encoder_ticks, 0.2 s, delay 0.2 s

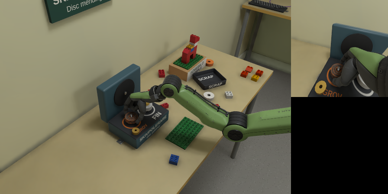R joints 55 -2 67 -75 32, 766 -118 91, 22 34 -91, 91 -41 7, 33, tips 15 13 124, 15 80 125, 6 44 74, -10 40 66. Torso joints 536. Base. Camera 460 592 848, 25 -72 -65, -94 -33 0
2678,2029,2806,1190,2418,33,15,13,124,15,80,125,6,44,74,-10,40,66,536,0,0,2048

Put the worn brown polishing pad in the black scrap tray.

2679,2029,2806,1189,2417,14,16,28,122,16,64,124,7,44,70,-10,40,61,535,0,0,2048
